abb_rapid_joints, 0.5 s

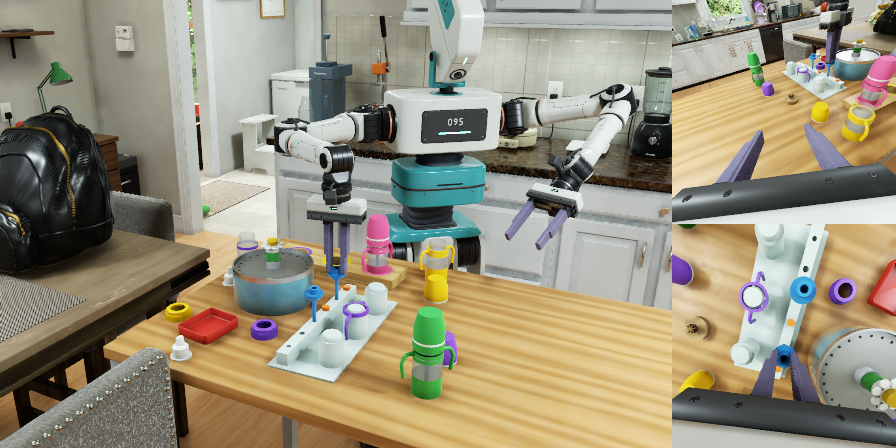R joints 93 59 -91 73 -89 92 45, 523 -442 119, 0 0 -100, -51 -86 0, 22. L joints 112 41 -131 107 -29 5 -54, 544 28 156, 40 -75 -53, -88 -47 0, 75. Torso joints 394. Base. Camera 1866 -760 715, -92 22 -33, 23 97 0
T_ROB_R: MoveAbsJ [92.7,58.9,-90.5,73.1,-89.2,92.1,45.0], vmax, fine, tool0;
T_ROB_R: g_MoveTo 22.5;
T_ROB_L: MoveAbsJ [111.5,40.8,-130.7,106.6,-28.7,4.9,-53.9], vmax, fine, tool0;
T_ROB_L: g_MoveTo 75.0;
Set_torso [394.1];
Set_base [0.0,0.0,0.0];

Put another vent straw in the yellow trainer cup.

T_ROB_R: MoveAbsJ [97.0,58.2,-88.7,73.5,-88.6,98.0,46.2], vmax, fine, tool0;
T_ROB_R: g_MoveTo 12.6;
Set_base [0.1,0.0,0.0];
